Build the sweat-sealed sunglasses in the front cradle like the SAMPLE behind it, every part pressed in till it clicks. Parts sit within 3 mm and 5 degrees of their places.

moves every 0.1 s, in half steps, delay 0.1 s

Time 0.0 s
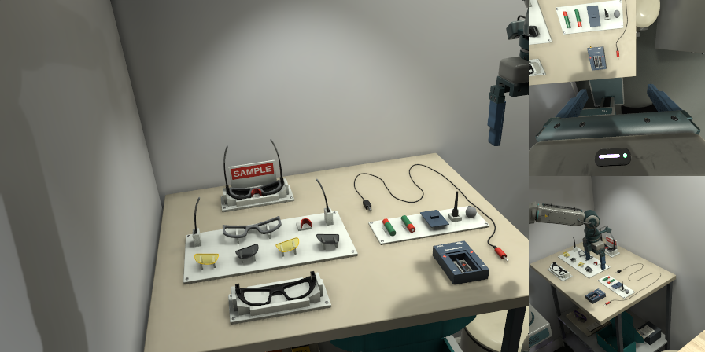C528 R596592426500600500599500511110e569515344

hold
R490502502500496500500
R476508504498492499492
R452516508499484497500
R430522513499476497493
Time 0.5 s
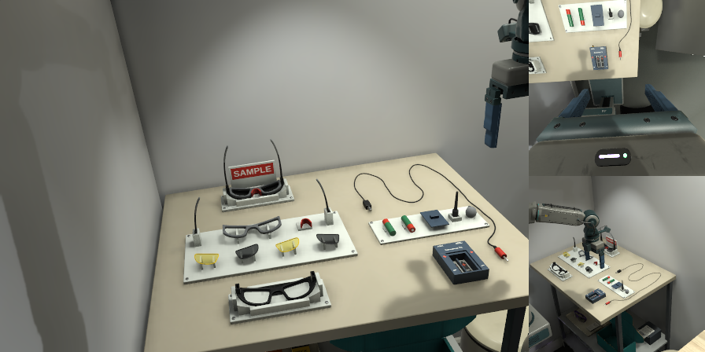C528 R592593426500600499599500516102e569515344

R409528515497468496500
R394534519495462496492
R384538521495458496500
R382538522497458496493
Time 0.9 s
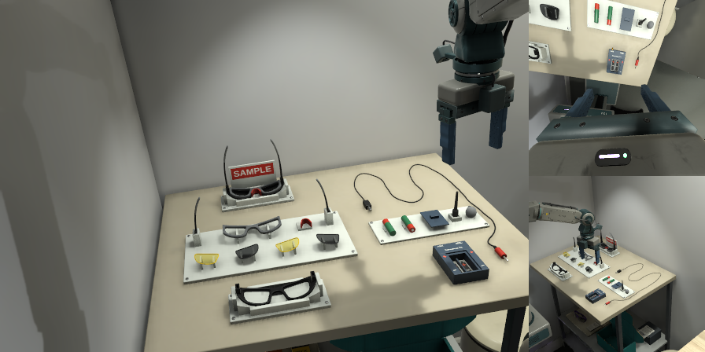C528 R572599430504600497592498540087e566515347

R382538520497460496500
R384538521497460496492
R382538522497458496500
R382536520497458496493
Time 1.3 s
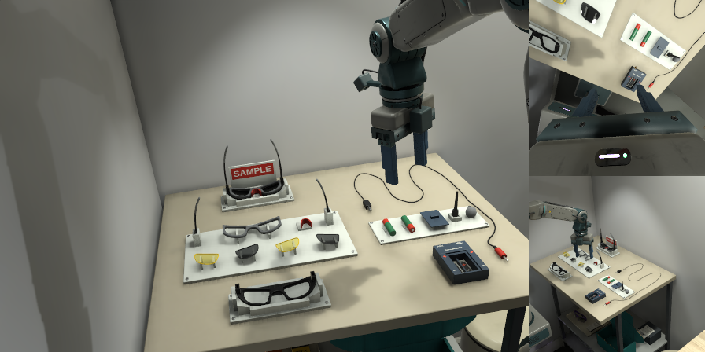C528 R546608435508600497575496566072e560518355

R382538520495458496500
R384538521495460496500
R383538523497460496500
R384536521497458496500
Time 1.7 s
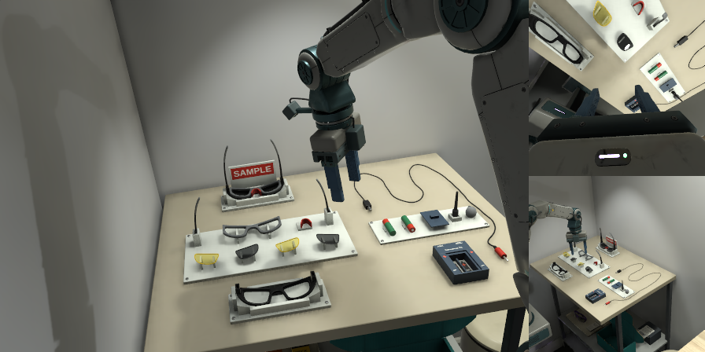C528 R521616439513599497550496586065e551524367

R384538521497458496500
R383538523497460496500
R385538524497460496500
R387536520497460496500
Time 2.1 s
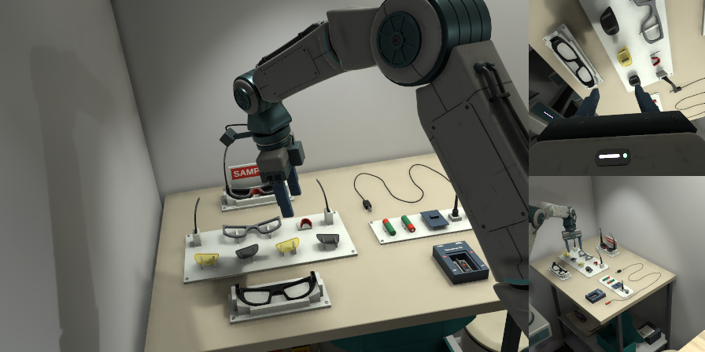C528 R495624444517599499521498598065e538534379

R396536520497462496500
R407536518499466497500
R431540514499476497500
R456544508501484498500
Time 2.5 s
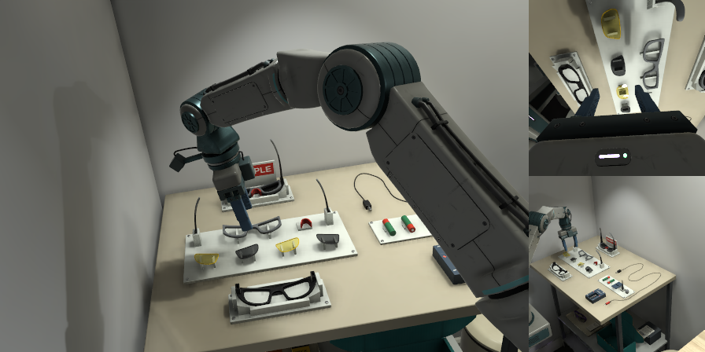C528 R472633449520598502492500600065e521552389

R478540505500492500500
R491530500
R497516501
hold
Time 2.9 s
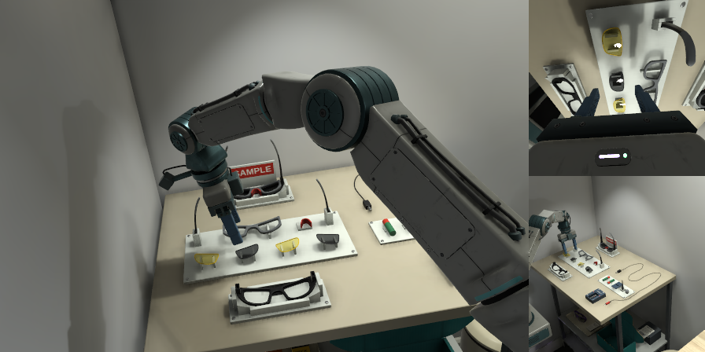C528 R469640449521598502488500599065e518557391

hold
hold
hold
R504512500500500500490
R509526500500498500482
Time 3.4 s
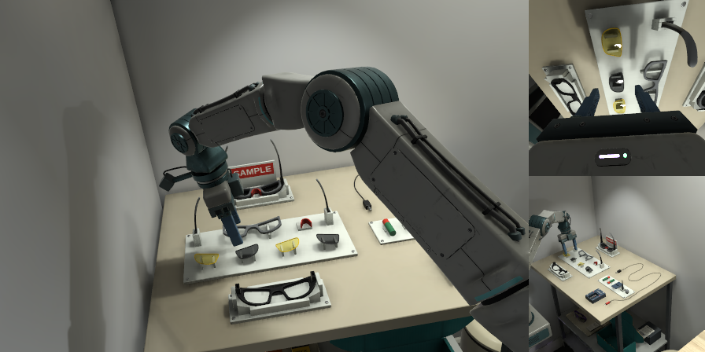C528 R469640449520598502489500599064e518557391

R513538501
R513542501
R511540501
R509532500
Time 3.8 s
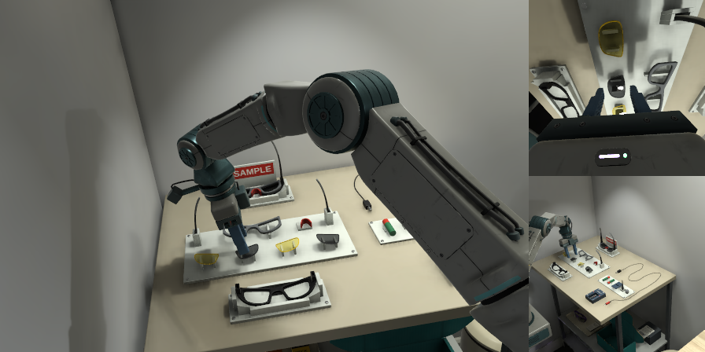C528 R471649449520598502488500599047e519558392

R507522499
R504516500
R502508501
hold
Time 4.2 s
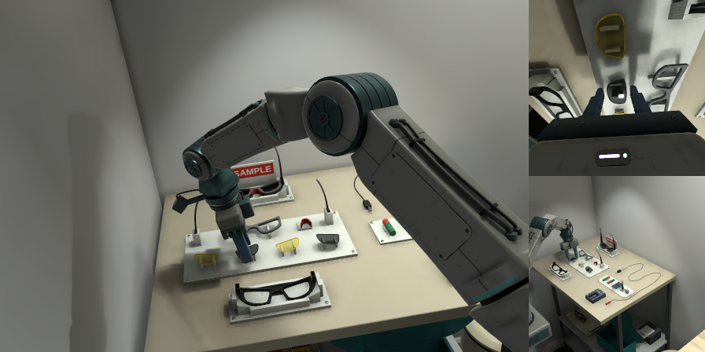C528 R472653449520598502488500599047e519559393

R500498500500500500486
hold
hold
R500500500
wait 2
R500488500
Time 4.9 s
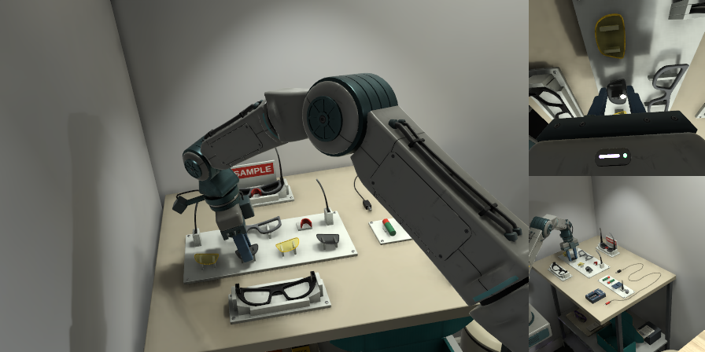C528 R472653449520598502488500599036e519560393

R500476500
R500468500
R502468501
R502474501
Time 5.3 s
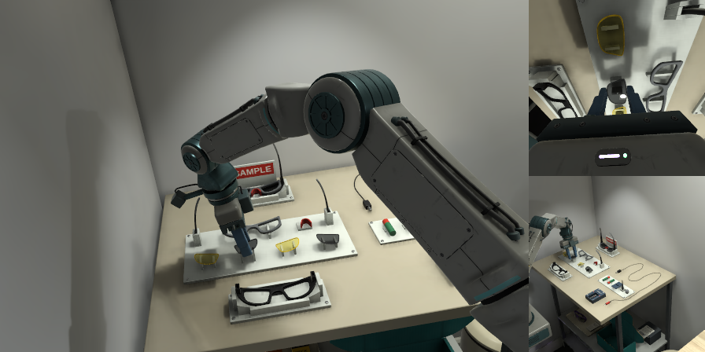C528 R472649449520598502488500599036e519558392

R501484498
hold
R500498500
R500500500
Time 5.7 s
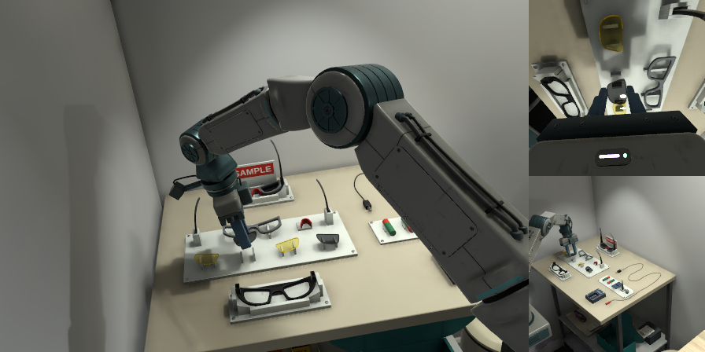C528 R472645450520598502488500599036e520556392

hold
R502500496
R510500487
R521500474
R536498455
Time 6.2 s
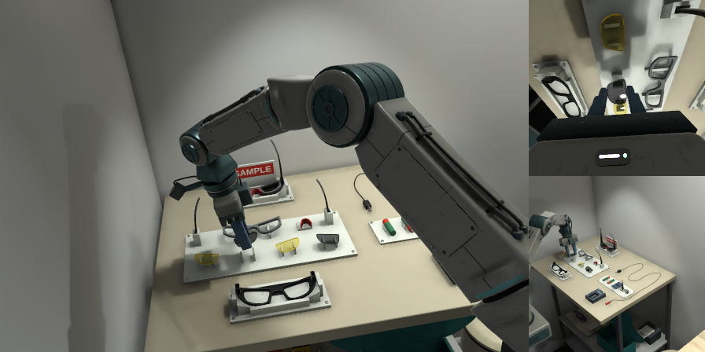C528 R474646448520598502488500599036e521553390

R549498439
R557498425
R562498421
R561498422
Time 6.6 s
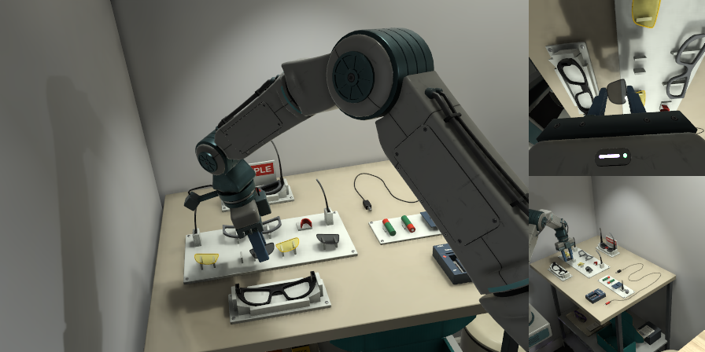C528 R483645436520598503488500599036e527543384

R555500431
R542512447
R529522463
R516522481
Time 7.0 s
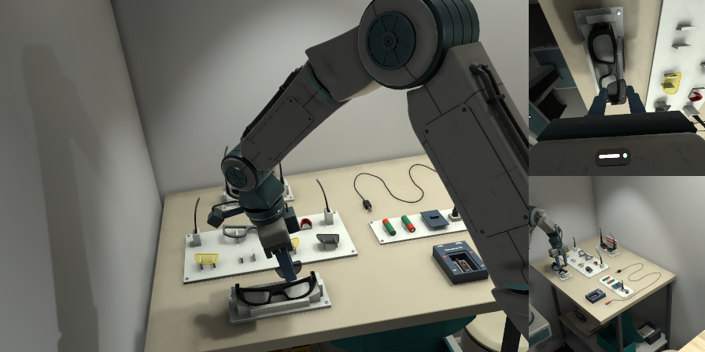C528 R495646421520598503488500599036e534533375

R505518494
hold
hold
R500500500
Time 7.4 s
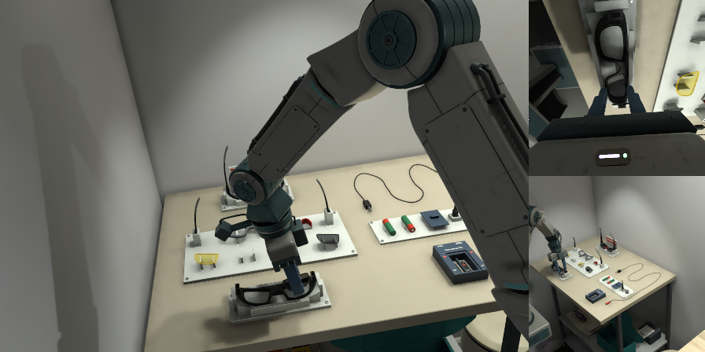C528 R497650419520598502488500599036e534533375

hold
hold
hold
hold
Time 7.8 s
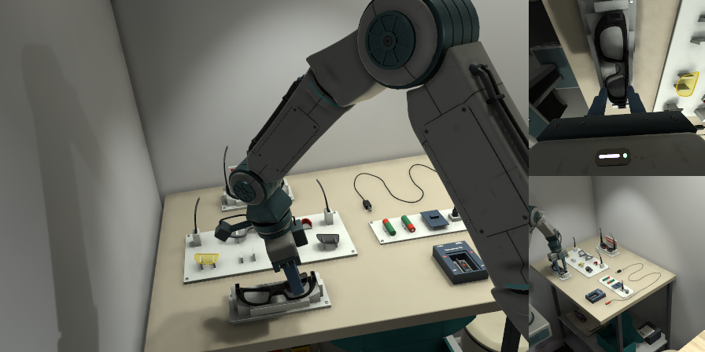C528 R497650419520598502488500599036e534533375

hold
R500506500
R500512500
R500514500
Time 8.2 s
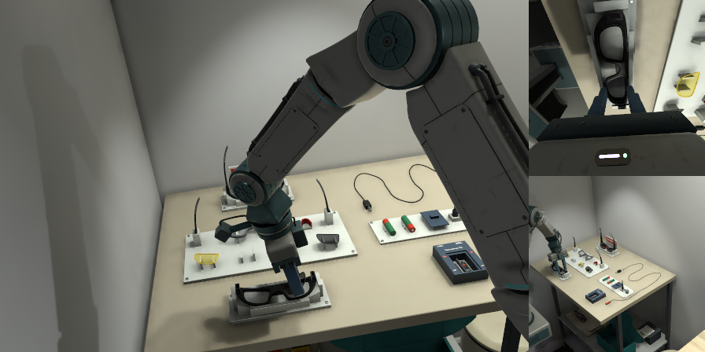C528 R497651419520598502488500599036e534533375

R500510500
hold
R502500501500500500507
hold
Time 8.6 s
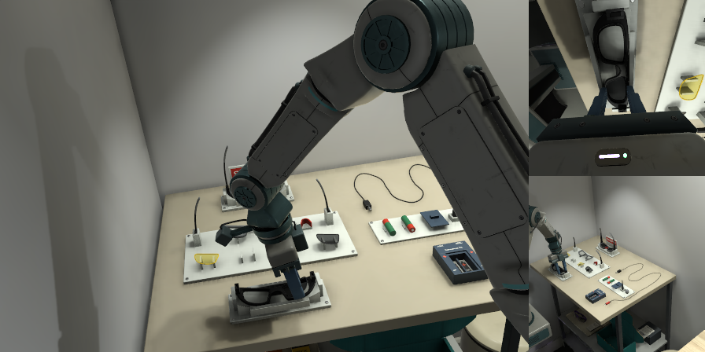C528 R497653419520598502488500599043e533534376

R500500500
hold
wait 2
R498496499
R498492499501500498460
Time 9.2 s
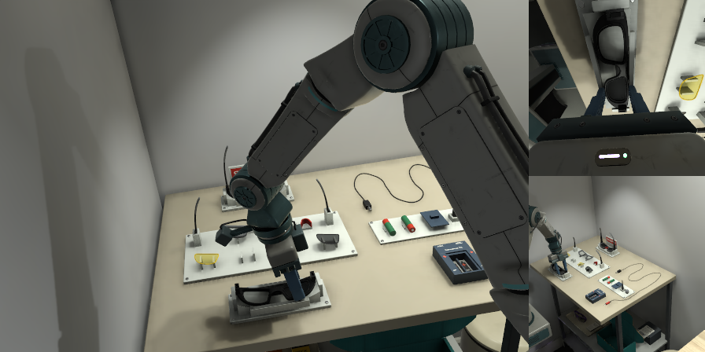C528 R497653419520598502488500599043e533534376

R498494499501500498460
R500498500500500500472
hold
hold
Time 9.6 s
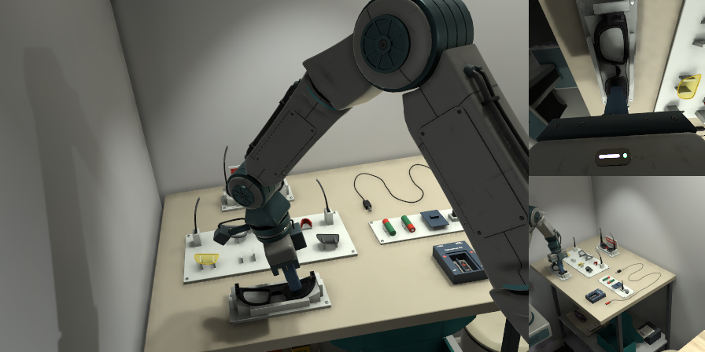C528 R496652419521598502488500599000e533534376

R503508499
R504516500
R504520502
R504524502
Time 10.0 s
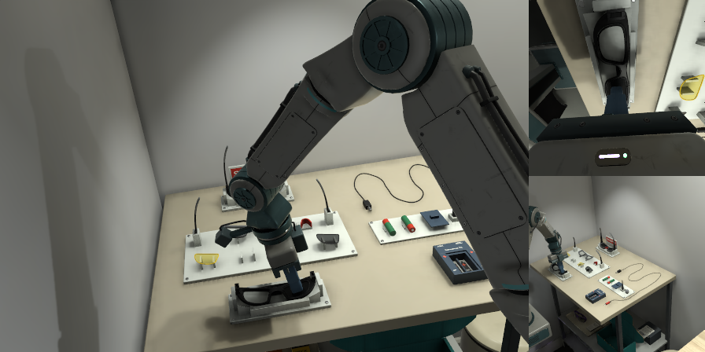C528 R497653418521598503488500599000e532534376

R506530501
R506534501
R506536501
hold
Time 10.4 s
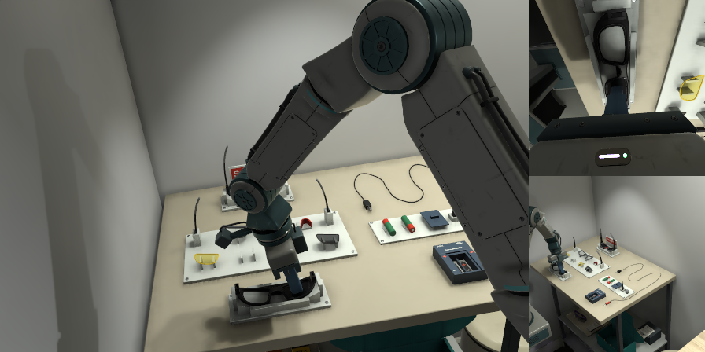C528 R497653418521598504488499599000e532535377

hold
R504518502
R501500503497500501510
R502470514497500505500
R508444530499500511533
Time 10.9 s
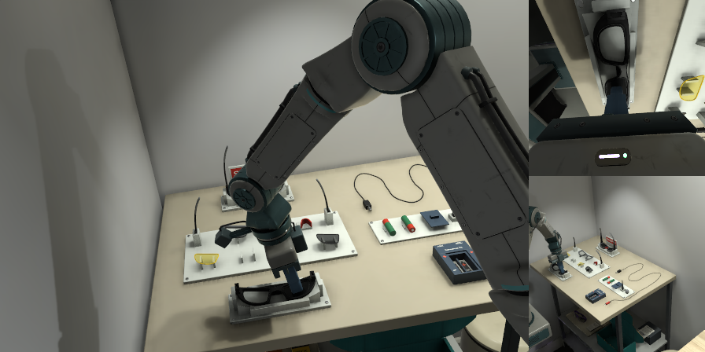C528 R497653419521598502488500599010e532535376

R527454555498500519500
R545480578496498527520
R553494593496498531500
R555494590497500530500
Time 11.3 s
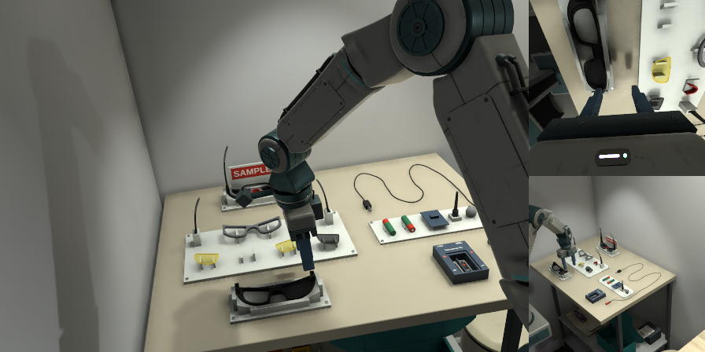C528 R503645433505600500487500599053e543532378

R550494583496500527500
R544496576497500525500
R539498563499500522500
R529502547499500515500
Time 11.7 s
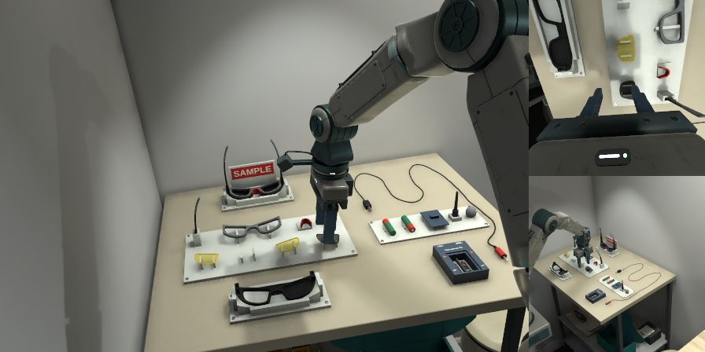C528 R514644450486599498487500599053e558536387

R516508527500500509500
R506514511498500504500
R501510503
hold
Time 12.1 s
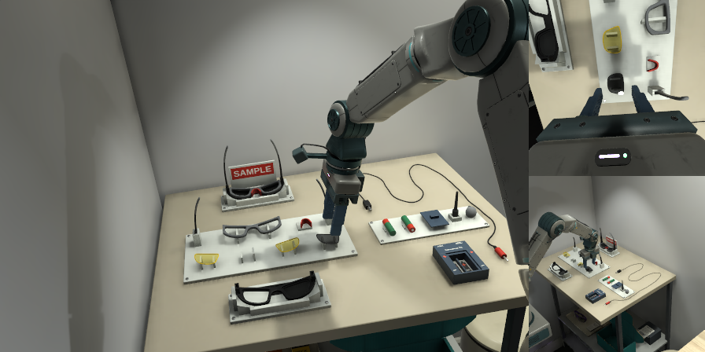C528 R517646455480598497487500599053e564540392

hold
hold
hold
R498510499500500500496
R495522497500502500494
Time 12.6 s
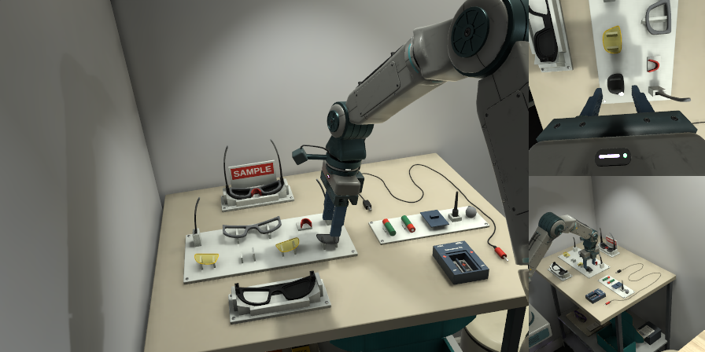C528 R517646455480598497487500599051e564540392

R493530497
R493528497500502500500
R496522498
R499516497
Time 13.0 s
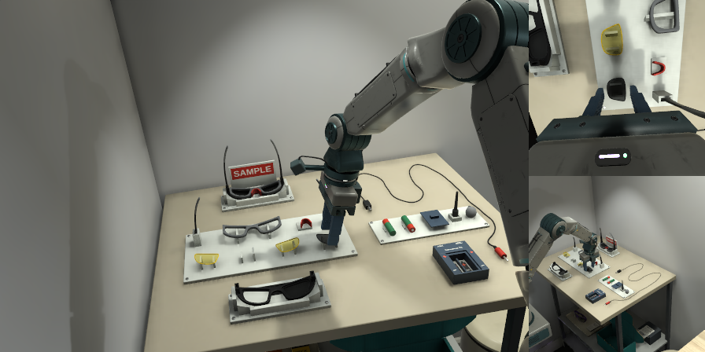C528 R515652454480598497488500599047e563542394

R499508497
R498502499
hold
R500500500500500500486
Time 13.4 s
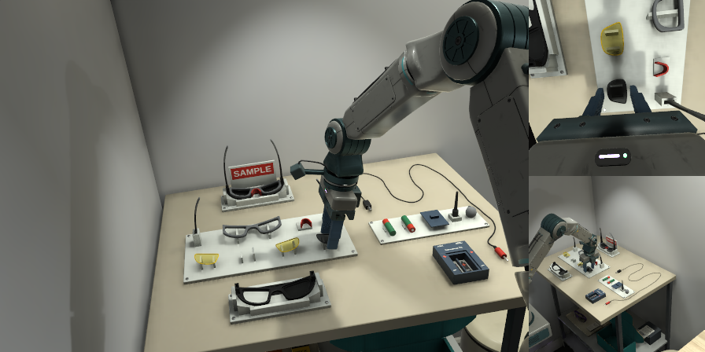C528 R515653454480598497488500599047e562543395

hold
hold
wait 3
R500488500
R500476500
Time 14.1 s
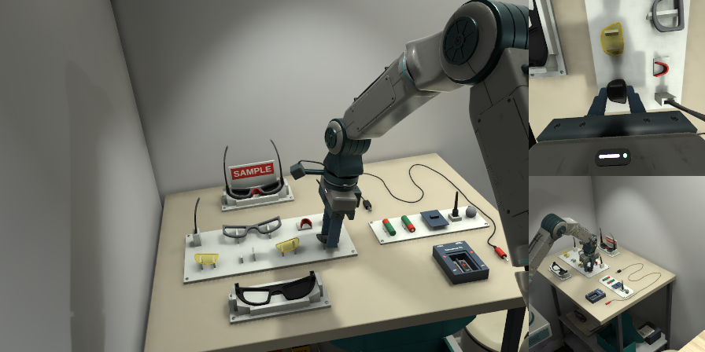C528 R515654454480598497488500599036e562543395

R500468500
R501468498
R500476500
R502484501
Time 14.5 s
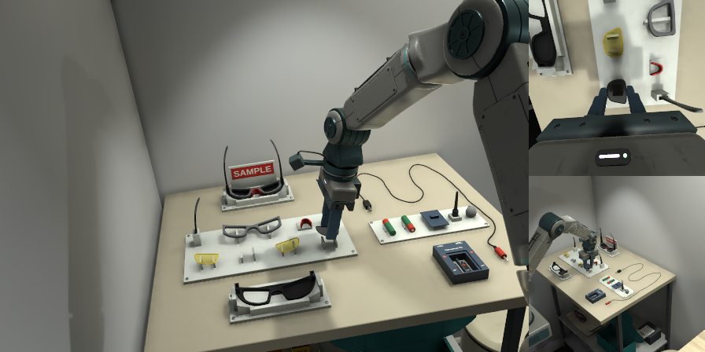C528 R515647454480598497488500599036e563540392

R502492501
R500498500
hold
hold
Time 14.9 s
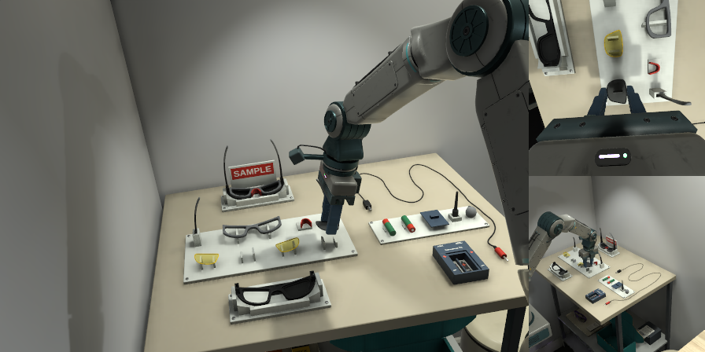C528 R515645454480598497489500599036e563540392

R490500489
R474500475
R455498455
R440498439
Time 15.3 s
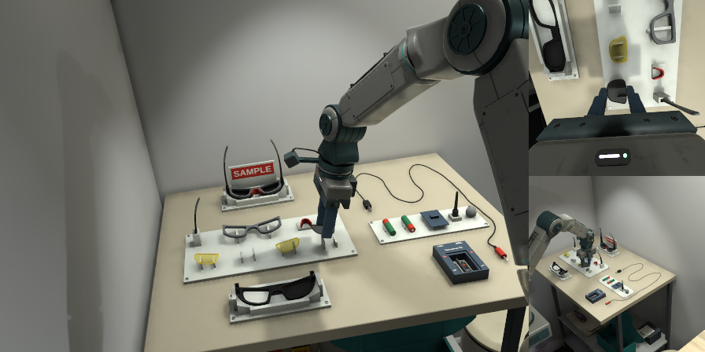C528 R510645449480598497489500599036e560538389

R431498430
R425500425500498500500
R424500422
R424500422
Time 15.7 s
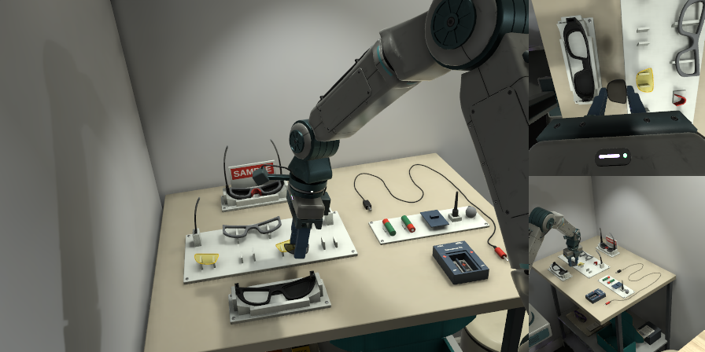C528 R496645435480598497488500599036e554534385

R428500427
R436500435
R449510449499500502500
R464522463
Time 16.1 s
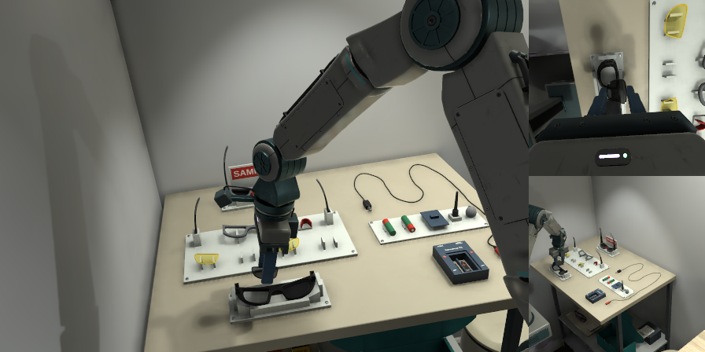C528 R481646420480598498488500599036e546532379

R483524481
R494518493
R498510499
hold
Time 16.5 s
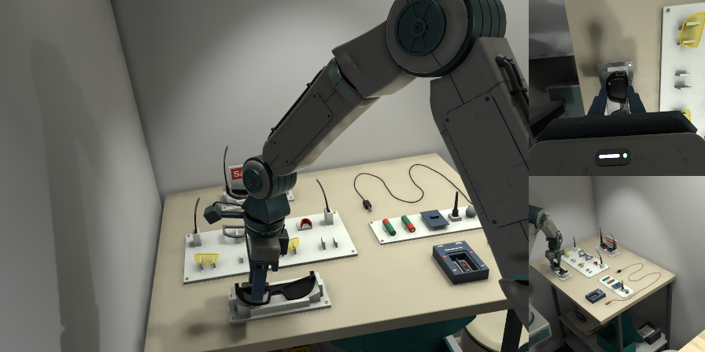C528 R478650416479598497488500599036e542533380

hold
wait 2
R502506501
R502512501
R500512500
